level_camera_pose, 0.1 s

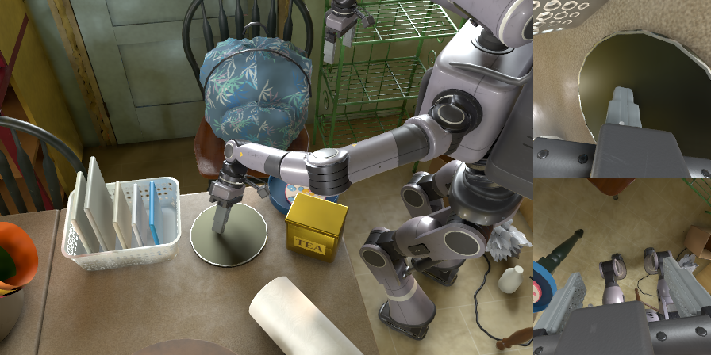R 204 831 1217, 0 100 0, 60 0 80, 94. L -131 1040 736, -28 80 -53, 37 60 71, 0. Camera 1823, 0 75 66, 100 1 0
R551708554500600500560500580094 L467760434472580447537560571000

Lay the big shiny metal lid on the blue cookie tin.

L466761445466577446540564565000
